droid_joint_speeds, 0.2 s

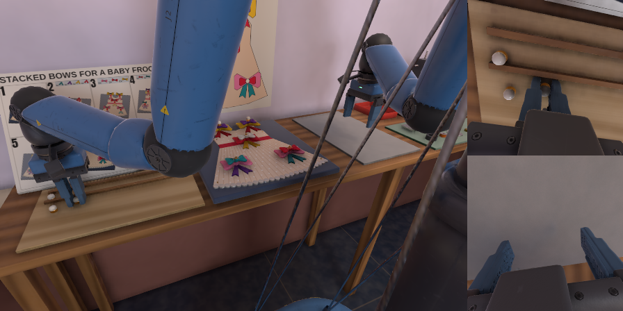R joints 26 0 112 0 -112 66, 391 -368 69, 0 0 -100, -100 3 0, 94. L joints 43 9 90 0 -100 -45, 384 496 11, 0 -1 -100, -4 -100 1, 14. Torso joints 747. Base. Camera -182 334 389, 80 -33 -50, -39 -92 -1

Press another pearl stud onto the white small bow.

[0.00, 0.00, 0.00, 0.00, 0.00, 0.00, 0.00, 0.00, 0.00, 0.00, 0.00, 0.00, 0.00, 1.00, 0.000, 0.000, 0.000, 0.00]
